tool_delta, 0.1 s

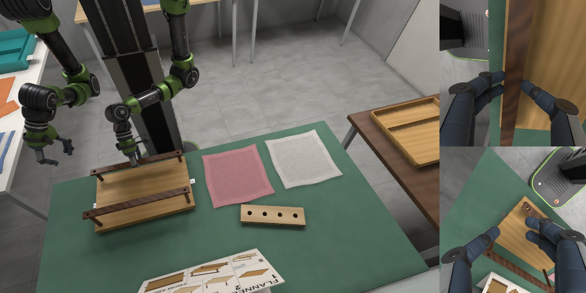R -602 707 497, 0 100 0, 49 0 87, 36, tips 0 -27 146, 12 26 147, -12 26 146. L -392 870 578, -1 100 0, 26 0 -97, 21, tips 0 19 145, 12 -19 147, -12 -19 147. Base. Camera 1773, -3 80 60, 100 4 0

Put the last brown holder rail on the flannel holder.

R500500500500500500501t500500500i500501500m500500500 L500500511500500500485t500488496i500511496m500510497 B500500500
